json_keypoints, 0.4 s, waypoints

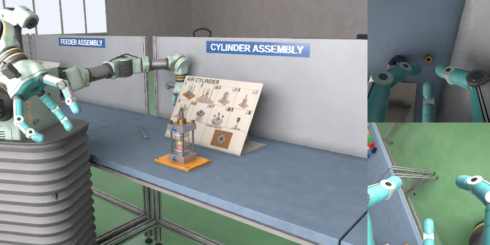R 445 -479 308, 65 -11 -75, -74 13 -66, 86, tips 0 -51 147, 45 25 147, -45 25 147. L 453 699 80, 4 7 -100, -11 99 7, 23, tips 0 20 146, 17 -10 146, -17 -9 146. Base. Camera 860 -1203 504, -20 95 -24, 98 21 -2
{"right": {"points": [366.4, -465.6, 397.5, 484.1, -485.9, 343.1, 405.9, -472.5, 272.5], "thumb": [0.0, -50.8, 146.5], "index": [44.7, 25.2, 147.0], "middle": [-44.6, 25.3, 146.9]}, "left": {"points": [448.0, 690.6, 199.1, 450.1, 721.0, 81.1, 455.0, 678.0, 78.1], "thumb": [0.0, 19.9, 146.4], "index": [17.5, -9.9, 146.4], "middle": [-16.7, -9.5, 146.1]}, "base": [0.0, 0.0, 0.000]}

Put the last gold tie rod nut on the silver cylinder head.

{"right": {"points": [366.5, -465.7, 397.6, 484.1, -486.0, 343.1, 405.7, -472.5, 272.5], "thumb": [0.0, -51.3, 146.7], "index": [44.5, 25.0, 147.0], "middle": [-45.2, 25.3, 147.0]}, "left": {"points": [451.5, 695.8, 167.5, 454.4, 726.2, 49.4, 459.2, 683.4, 46.4], "thumb": [0.0, 20.0, 146.4], "index": [17.8, -9.5, 146.4], "middle": [-16.8, -9.5, 146.1]}, "base": [0.1, -0.1, 0.000]}
